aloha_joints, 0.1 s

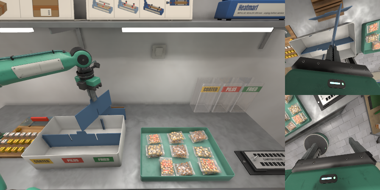R joints 61 107 -38 132 108 -94 29, 338 -470 1129, 15 0 -99, 0 -100 1, 110. L joints 128 68 -119 109 104 -92 30, 516 405 1091, 1 0 -100, -12 -99 0, 3. Torso joints 629. Base. Head 17 34. Camera 138 26 1438, 79 24 -57, 29 -96 0
[2.229, 1.188, -2.075, 1.901, 1.820, -1.599, 0.532, 0.02, 1.062, 1.876, -0.671, 2.298, 1.880, -1.642, 0.513, 1.00, 0.629, 0.000, 0.000, 0.000, 0.299, 0.601]

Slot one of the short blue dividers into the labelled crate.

[2.255, 1.233, -2.069, 1.980, 1.830, -1.626, 0.728, 0.00, 1.061, 1.876, -0.671, 2.299, 1.879, -1.642, 0.513, 1.00, 0.629, 0.000, 0.000, 0.000, 0.297, 0.601]
